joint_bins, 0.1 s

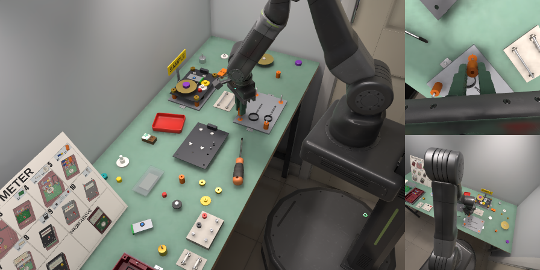R joints -24 42 111 0 27 -41, 423 88 59, 0 0 -100, 90 -43 0, 17. Torso joints 492. Base. Camera -84 889 947, 45 -51 -73, -79 -61 -5

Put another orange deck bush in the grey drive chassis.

128 132 128 128 124 128 25 128 128 128 128
